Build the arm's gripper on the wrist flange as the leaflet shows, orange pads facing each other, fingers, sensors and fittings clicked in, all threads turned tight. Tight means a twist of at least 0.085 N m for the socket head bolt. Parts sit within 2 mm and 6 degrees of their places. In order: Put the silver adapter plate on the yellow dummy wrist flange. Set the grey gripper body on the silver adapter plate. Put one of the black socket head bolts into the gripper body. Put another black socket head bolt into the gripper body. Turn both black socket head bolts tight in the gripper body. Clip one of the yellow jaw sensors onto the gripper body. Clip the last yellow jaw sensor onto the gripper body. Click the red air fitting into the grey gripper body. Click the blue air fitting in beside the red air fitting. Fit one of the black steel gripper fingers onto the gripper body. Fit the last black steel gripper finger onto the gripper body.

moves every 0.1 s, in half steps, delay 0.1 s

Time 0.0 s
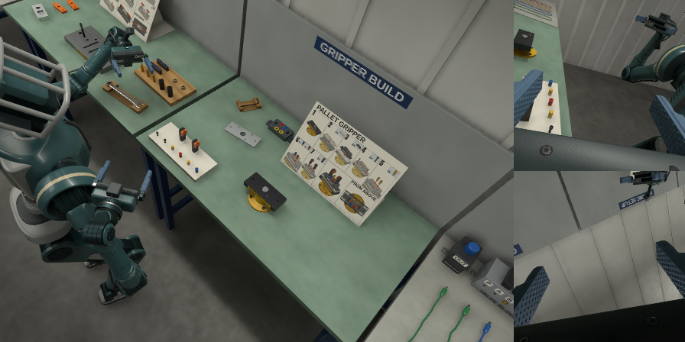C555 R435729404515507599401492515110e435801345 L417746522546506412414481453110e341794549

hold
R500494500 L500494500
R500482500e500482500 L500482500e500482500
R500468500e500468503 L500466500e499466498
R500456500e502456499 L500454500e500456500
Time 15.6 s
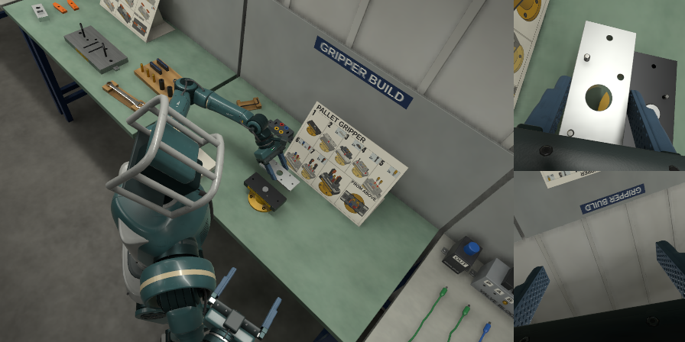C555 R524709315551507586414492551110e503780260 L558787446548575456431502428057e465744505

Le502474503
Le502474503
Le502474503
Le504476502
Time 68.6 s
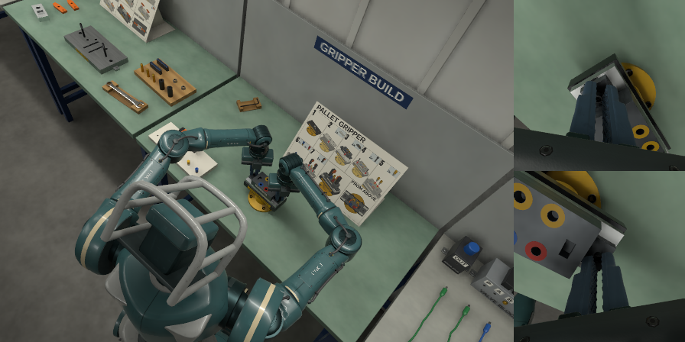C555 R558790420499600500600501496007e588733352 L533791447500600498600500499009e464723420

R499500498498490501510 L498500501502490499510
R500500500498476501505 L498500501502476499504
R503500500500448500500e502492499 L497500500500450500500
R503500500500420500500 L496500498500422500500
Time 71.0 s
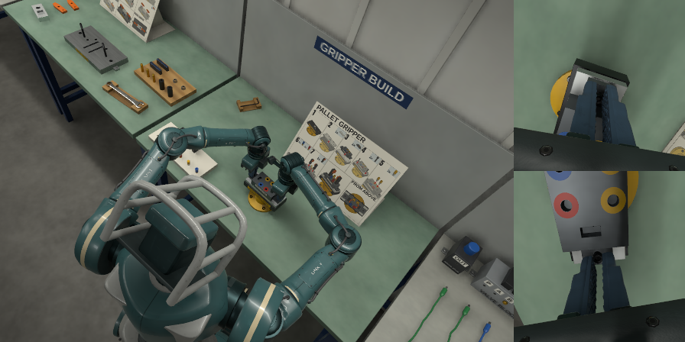C555 R559790420499600499579501561008e588733352 L532791446500600499577500564008e463720420

R494500499500598500500 L506500501500598500500
R494500499498580501500 L506500501498580501500
R497500500500546500500 L503500500498546501500
R498500501501516502500 L502500499499516498500
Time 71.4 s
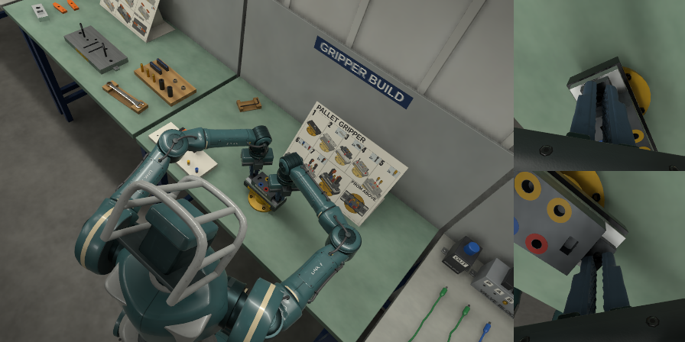C555 R558790420499600499600501499008e588732353 L533791447499600499600501503008e464723420

L500500500
hold
R500500500500498500510 L500500500500498500510
R500500500500490500505 L500500500500490500505
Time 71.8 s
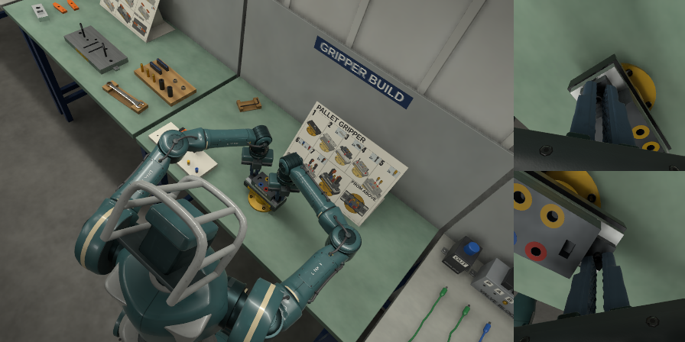C555 R558790420499600499600501496009e588732353 L533791447500600499600500500008e464723420

R500500500501478502500 L500500500500478500500
R501502502500450500500 L497500500500450500500
R506502501500422500500e502494499 L494500499500422500500
R506500501500402500500 L494500499500402500500e499482498
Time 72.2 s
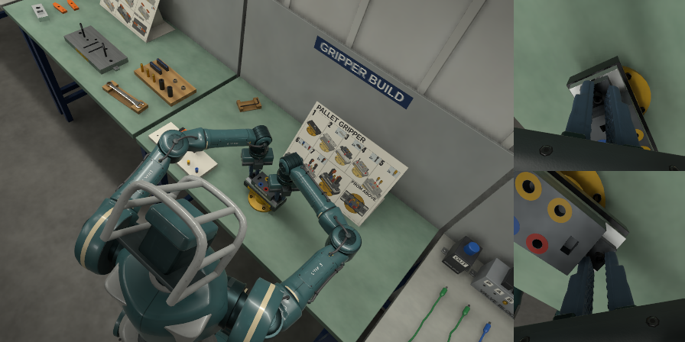C555 R558791420499600499597501524013e588732352 L532791447500600499596500528013e464722420

R505498504500392500500 L495500496500392500500
R504500505500388500500 L495500494500388500500
R504502505500390500500 L496500495501390502500
R502500506502402499500 L498500497501402502500
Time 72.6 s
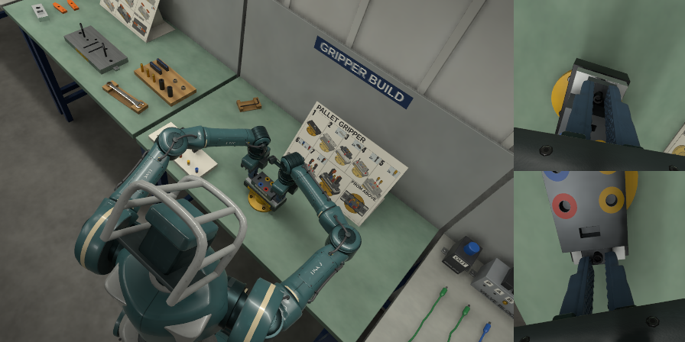C555 R559790421498600499549502587013e588733353 L531791446500600499545501589013e463718419

R501500504500420500500 L499500496500420500500
R501500502500454500500 L500498497500454500500
L499500498500484500500
R500500500500498500500
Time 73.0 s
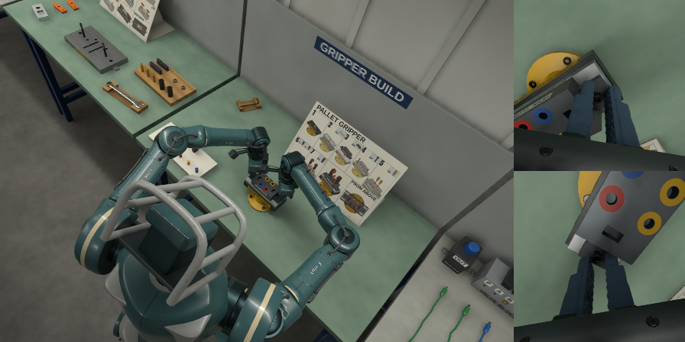C555 R559790422499600499503501600013e587733353 L531791445500600499499501600013e464716419

hold
hold
R500500500500510500487e502492499 L500500500500510500487
R499500498500522500500 L501500502500524500500
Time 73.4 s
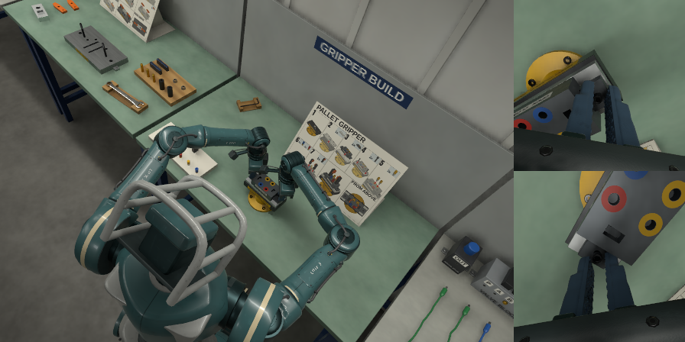C555 R559791422499600499505501600013e587733353 L531791445500600499501501600012e463717419

R498498497500550500500 L501500504500550500500
R498498497500578500500 L501500504500578500500
R498500497500598500500 L504500505500598500500
R495500496500608500500e502494499 L504500505500608500500
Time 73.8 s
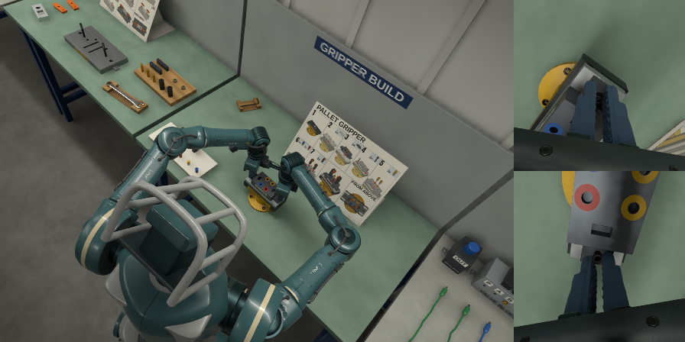C555 R559791421499600499556502583008e588733353 L531791446500600499553501585009e463719420

R495500496500612500500 L505500504499612498500
R493500498501612502500 L507500502498610501500
R494500499501598502500 L506500501500598500500
R496500501500578500500e498494504 L506500501499580498500
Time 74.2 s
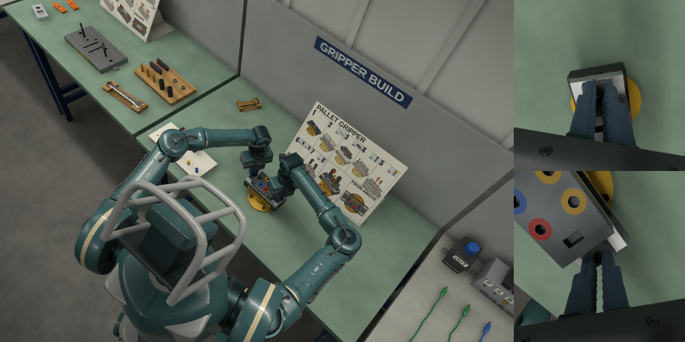C555 R558791420499600500599501517008e588733352 L532791447500600499598500520009e464722420

R496500501500546500500 L503500500499548498500
R498500501500516500500 L500500500500516500500
L500500500
R498500501501500502500
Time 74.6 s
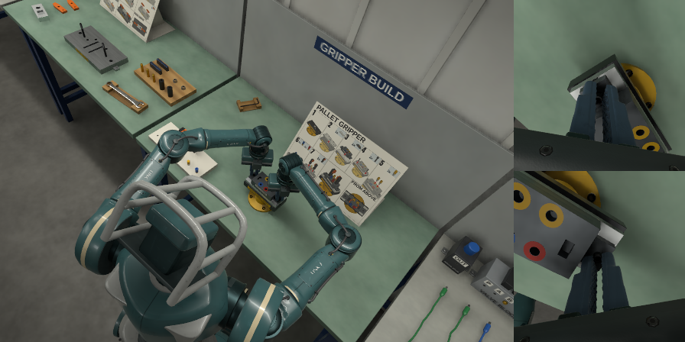C555 R558791420499600499600501496008e588732353 L533791447500600499600500499009e464723420

hold
R498500501500498500510 L500500500500498500510
R498500501500490500505 L500500500500490500504
R503500500500478500500 L498500501500478500500
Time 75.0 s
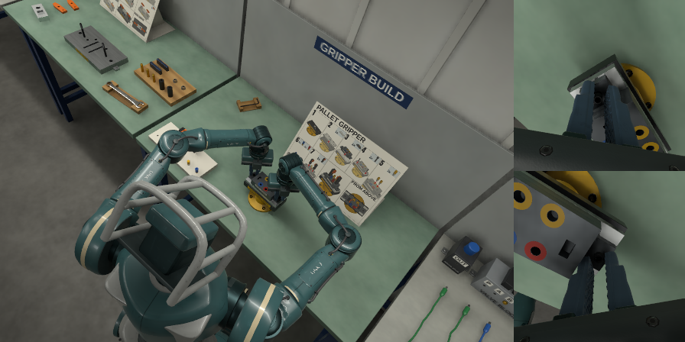C555 R558790420499600499600501499014e588732353 L533791447500600499600500503013e464723420

R503500500501450502500 L497500500500450500500
R506500501500422500500 L494498499500422500500
R504500502500402500500 L496498498500402500500
R504500502500392500500e498498501 L495500496500392500500e499482498
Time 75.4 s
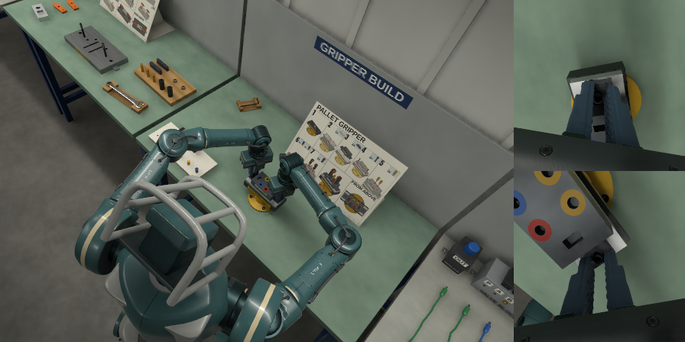C555 R558790420498600499586502550013e588733353 L532791447500600499584500554013e463721420

R505500504500388500500 L494502495500388500500
R504500505502390499500 L496500495500390500500
R502502506502402499500 L499500496500402500500
R501500504500420500500e498494501 L499500496501420502500
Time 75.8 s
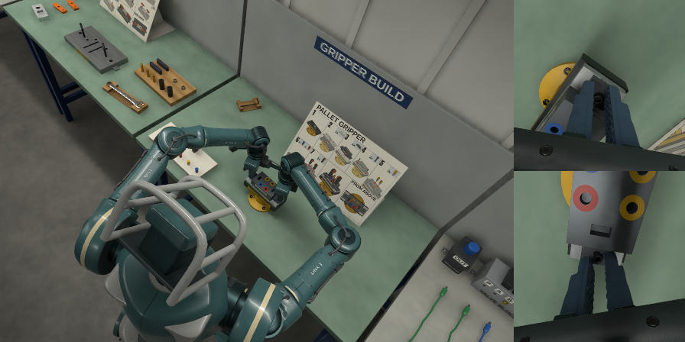C555 R559791421499600500523501597013e588733353 L531791446501600499520501598013e463718419

R501500502500452500500 L499500496500454500500
L499500498500484500500
hold
hold
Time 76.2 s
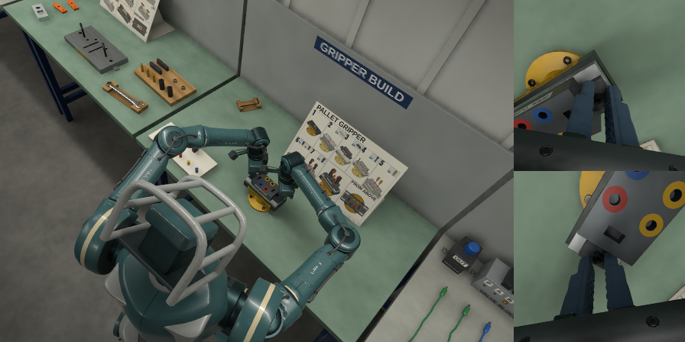C555 R559791422499600500502500600013e588732353 L531791445500600499498501600013e463717419

R500500500500510500487 L501500502500510500487
R500500500500522500500 L501500502500524500500
R500500497500550500500 L501500504500550500500
R499500496500580500500 L502500506500578500500
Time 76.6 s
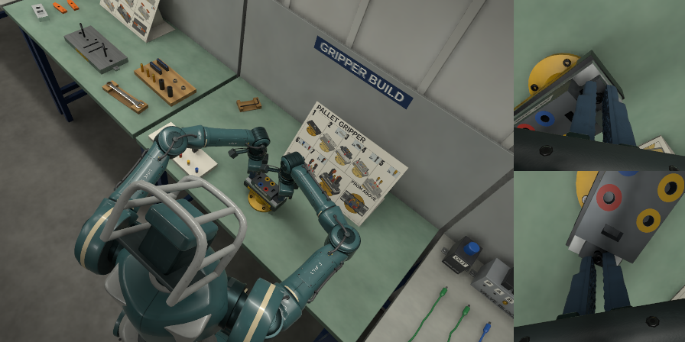C555 R559791421499600500522501598009e588732353 L531791445500600499519501598008e463718419

R498500497500598500500e502498499 L504500505500598500500
R496500495498608501500 L505500506500608500500
R495500496498612501500 L506500505499612498500
R495500496500610500500e502496499 L505500504500610500500
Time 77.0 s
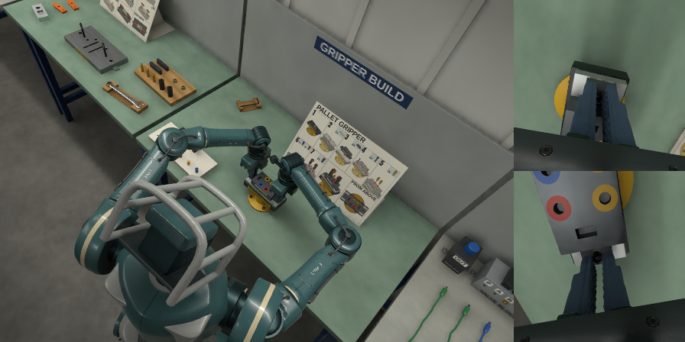C555 R558791420499600499585502552009e588733352 L532791446500600499583500555008e464721420

R494500499500598500500 L507500502500598500500
R494500499498580501500 L506500501500580500500
R497500500500546500500 L503500500500546500500
R498500501501516502500
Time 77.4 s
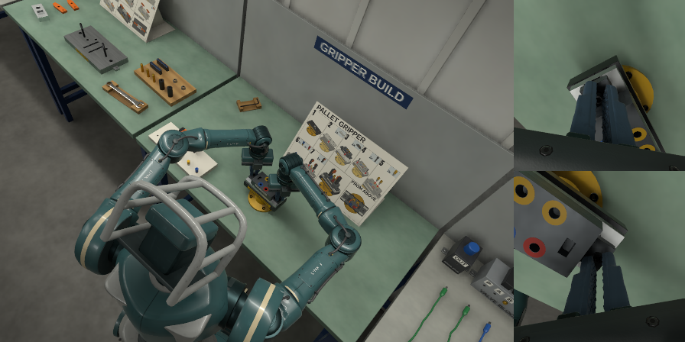C555 R558791420499600499600501497009e588732353 L533791447500600499600500501008e464723420

L501500502500502500500
hold
hold
R500500500500490500510 L500500500500490500510
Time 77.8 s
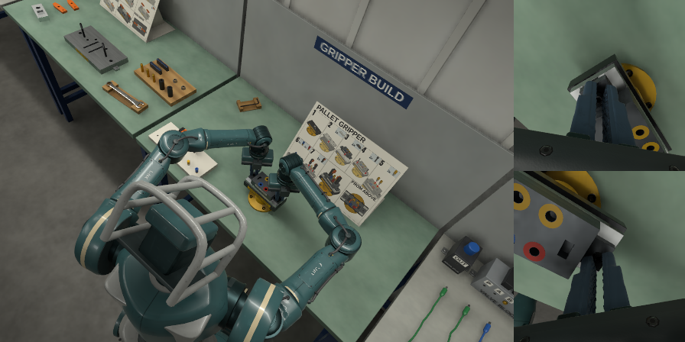C555 R558791420498600500600502496009e588733352 L533791447500600499600500499008e464723420

R500500500500476500504 L500500500500478500505
R503500500500450500500 L497500500500450500500
R506500501500422500500e502492499 L496500498500420500500
R507500502500402500500 L494500499500402500500
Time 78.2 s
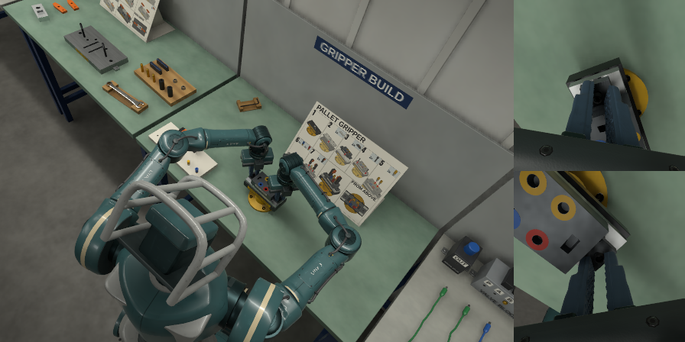C555 R558791420498600499594502533013e588732352 L532791447500600499593500536013e464722420

R505500504500392500500 L493500498500394500500e499480498
R504502505500390500500 L496500495500390500500
R504500505503390500500 L498500494500390500500
R501500504503402500500 L498500494500400500500
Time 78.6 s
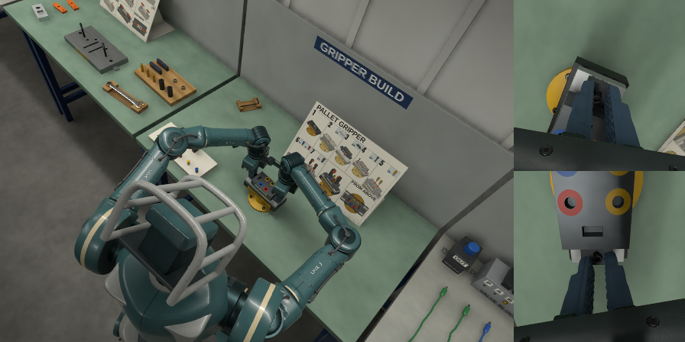C555 R559791421498600500539501592013e588733353 L532791446500600499536501593013e464718419

R501500504500420500500 L498500497500420500500
R500500503499454498500 L499500498500454500500
R500500500500484500500
hold
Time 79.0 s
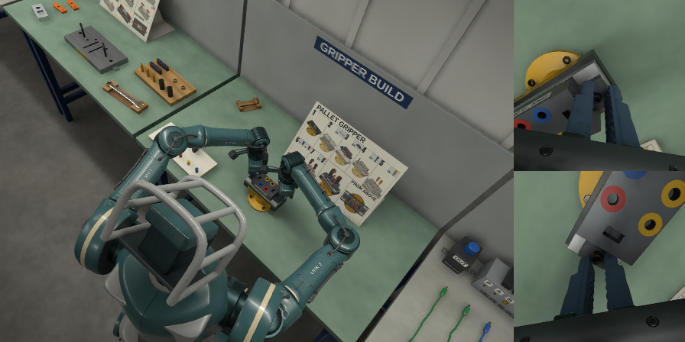C555 R559791422498600499502501600013e588733353 L531791445500600499498501600013e463717419

hold
R500500500500510500487e500490503 L500500500500510500487
R500500500500524500500e498494501 L500500500500522500500
R500498497500550500500 L500498503500550500500
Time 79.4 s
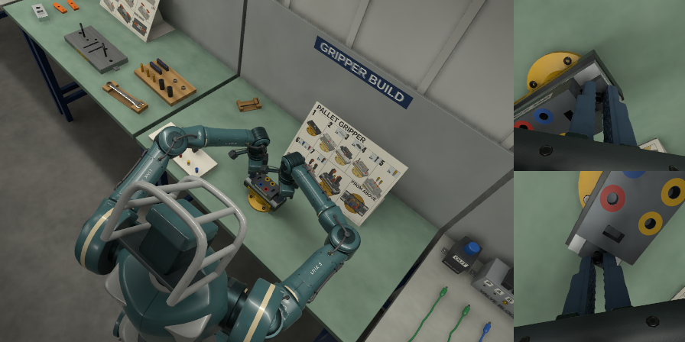C555 R559791421498600499510501599008e588733353 L531791445500600499507501600009e463717419

R500498497500578500500 L501498504500578500500
R498500497499598498500e500498500 L504498505500598500500
R496500495500608500500 L504500505500608500500
R495500496500612500500e502496499 L505500504500612500500
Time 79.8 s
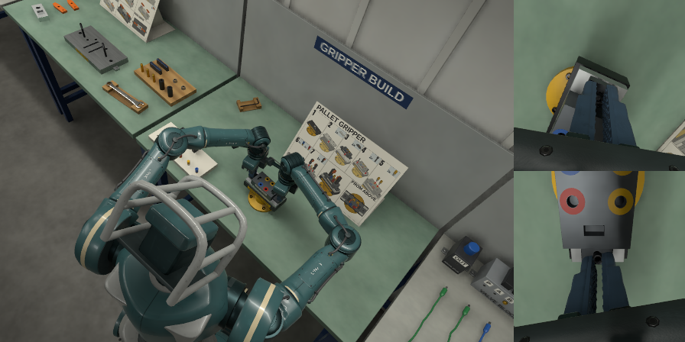C555 R559791420499600500572501570008e588733352 L532791446500600499569501572009e463720420

R495500496498612501500 L505498504500610500500
R494500499498598501500 L507498502500598500500
R496500501500580500500e500494500 L506498501500580500500
R497500500500546500500 L503498500500546500500
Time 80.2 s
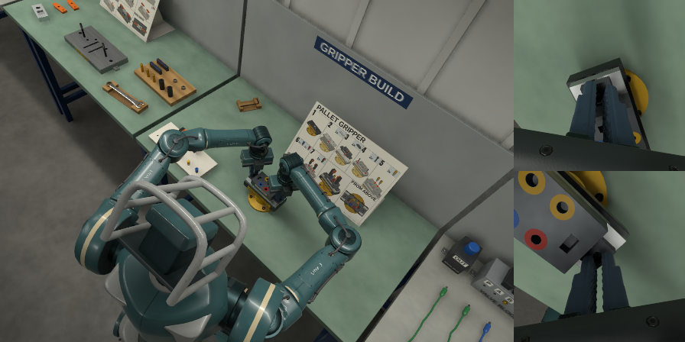C555 R558791420499600499600501503008e588732352 L533791447500600499600500507009e464722420

R498500501500516500500 L501498502500516500500
hold
hold
R500500500500492500510 L500498500500490500510
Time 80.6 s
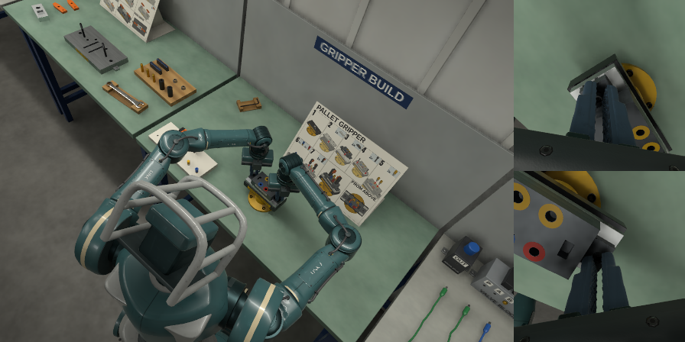C555 R558791420499600499600501496008e588732353 L533791447500600499600500499009e464722420

R500500500500478500505 L500498500500476500504
R503500500500448500500 L497500500500450500500
R503500500501420502500 L498500497500422500500
R507500502500402500500 L493502498500402500500
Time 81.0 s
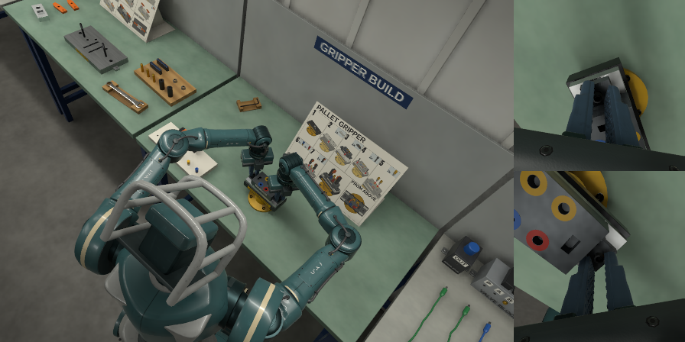C555 R558791420498600500594502533013e588732352 L532791447500600499593500536013e464721420

R505500504500392500500 L495500496500392500500
R504500505500388500500e498496501 L495500496500388500500
R504500505502392499500 L496500495500390500500
R502500503502404499500 L498500494500402500500
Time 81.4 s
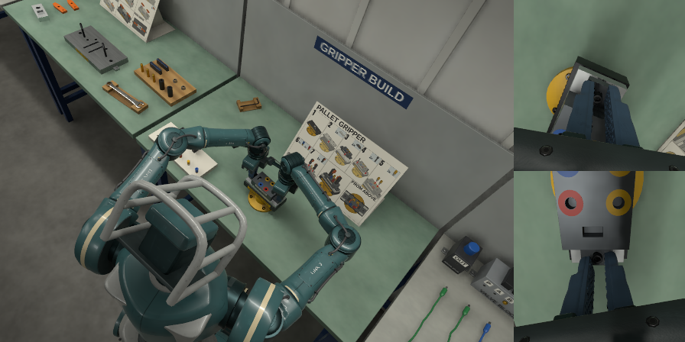C555 R559791421499600500540501592013e588732353 L531791446500600499536501593013e463719420

R501502504500420500500 L499500496500420500500
R501500504500454500500 L500500497500454500500
R500500500500484500500
hold
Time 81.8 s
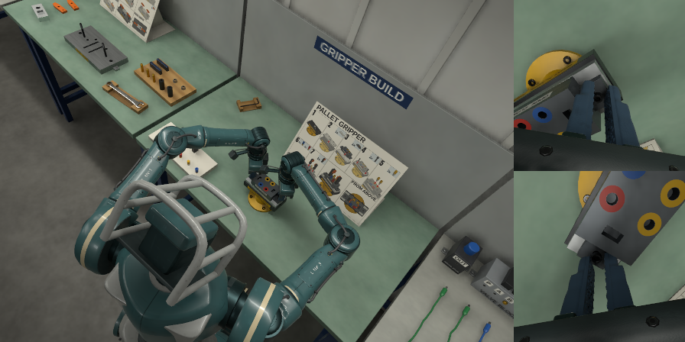C555 R559791422499600499502501600013e588733353 L531791445500600499498501600013e463718419

hold
R500500500500510500487 L500500500500510500487
R502500499500524500500 L500500500500522500500
R500500497500550500500e503492498 L500500503500550500500
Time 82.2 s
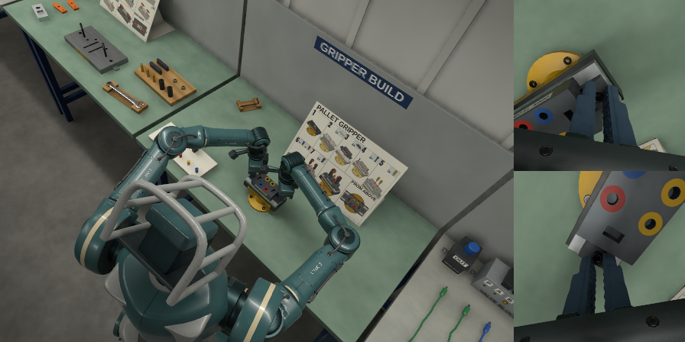C555 R559791421498600499510501599009e588733353 L531791445500600499506501600008e463718420

R500500497500578500500 L501500504500578500500e500504500
R498500497500598500500 L501500504500598500500
R496500495500608500500 L504500505500608500500
R495500496500612500500 L505500504498612501500
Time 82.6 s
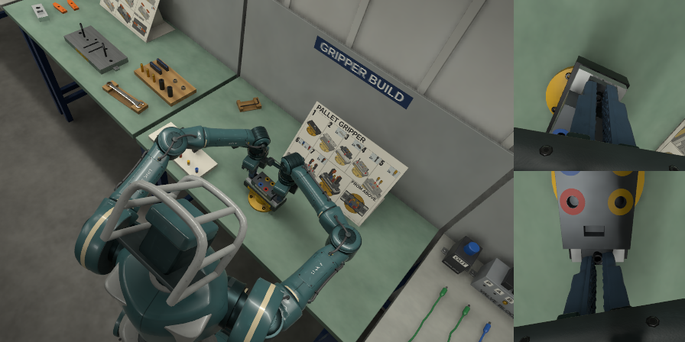C555 R559791420498600500572501569009e588732352 L532791446500600499570500572008e463720420

R496500498498610501500e500498500 L505500504500610500500
R494500499498598501500 L506500501500598500500
R496500501500580500500 L506500501500580500500
R497500500500548500500 L503500500500546500500
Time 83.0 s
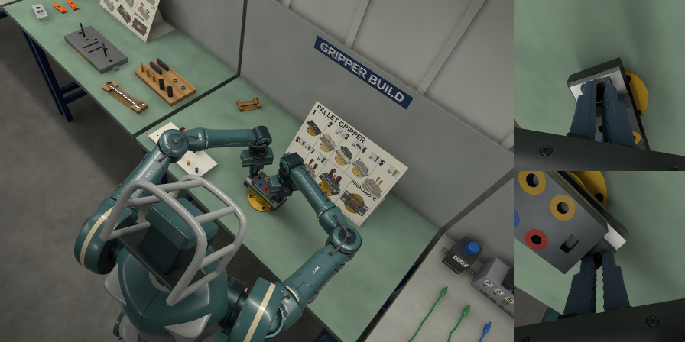C555 R558791420499600499600502503009e588732352 L533791447500600499600500507008e464722420

L501500502499516498500
hold
hold
R500500500500490500510 L500500500500490500510
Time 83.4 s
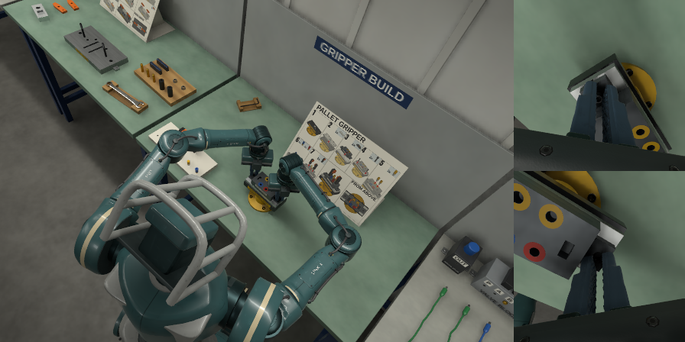C555 R558791420498600499600502496009e588733352 L533791447500600499600500499008e464722420

R501500502500478500504 L500500500500476500505
R503500500500450500500 L497500500500450500500
R503500500500420500500e502496499 L496500498500422500500
R506500501500402500500 L494500499501402502500
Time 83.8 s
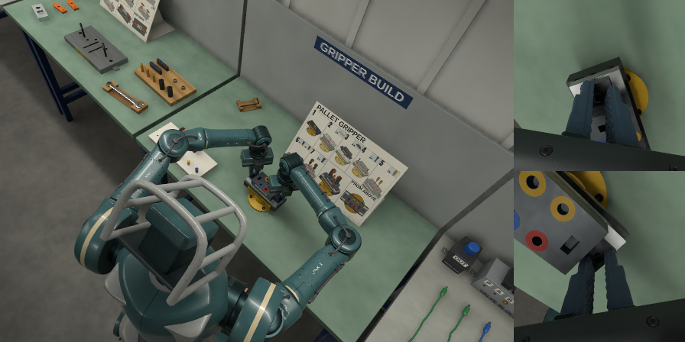C555 R558791420498600499594502533013e588732352 L532791446500600499593500536013e464722420

R505500504500394500500 L495500496501392502500e498482497
R504500505500388500500 L496500495500388500500
R504500505502390499500 L496500495500390500500
R502500506501402502500 L496500495500404500500
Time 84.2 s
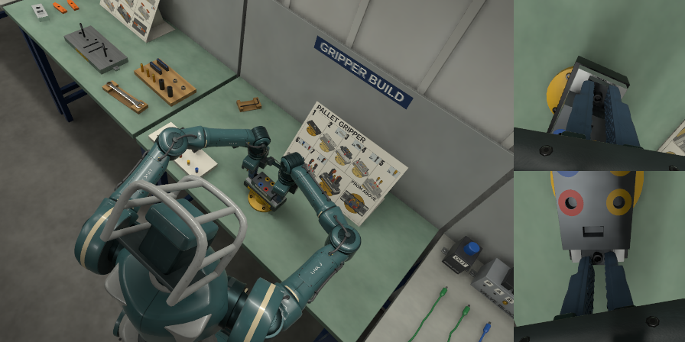C555 R559791421499600499540501592013e588733353 L531791446500600499536501593013e463719419

R501500504500420500500e498496501 L499500496500420500500
R501500502500454500500 L500500497500452500500
R500500500500484500500
hold
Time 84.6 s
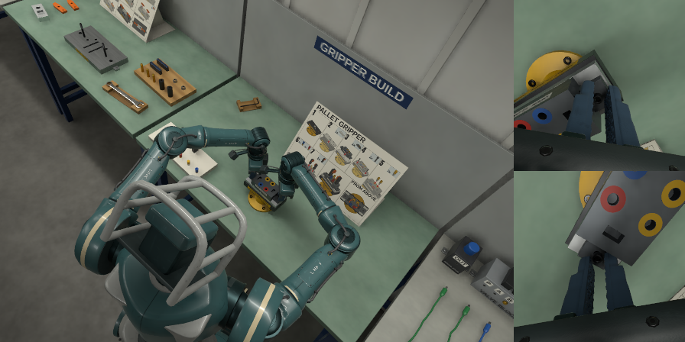C555 R559791422498600499502501600012e588732353 L531791445500600499498501600013e463717419

hold
R500500500500510500487 L500500500500510500487
R500500500500524500500 L500500500500522500500
R500500497500550500500 L500500503500550500500
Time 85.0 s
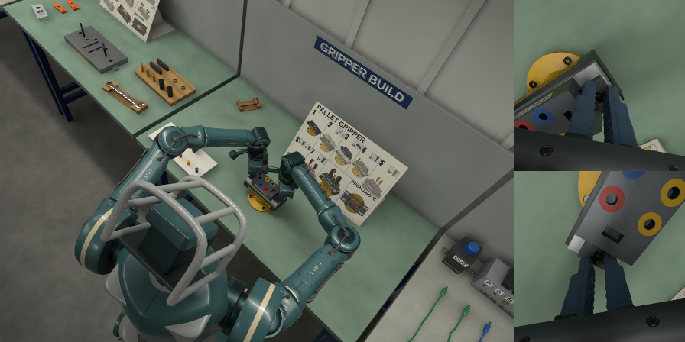C555 R559791421498600499510501599008e588733353 L531791445500600499506501600009e463718419

R499500496500578500500 L501500504500580500500
R498500497500598500500e503494498 L502500503500598500500
R496500495500608500500 L504500505500608500500
R495500496500612500500 L505500504500612500500
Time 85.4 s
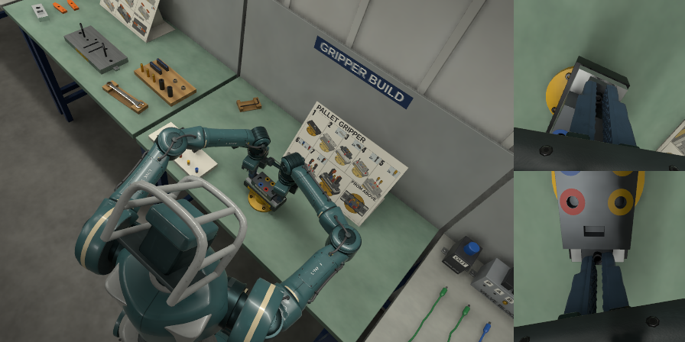C555 R559791420498600500572501569008e588732352 L532791446500600499570500572009e463720420

R495500496500610500500 L505500504500608500500
R494500499500600500500e500494500 L506500501500598500500
R496500501498580501500 L506500501500580500500
R497500500498546501500 L503500500500548500500
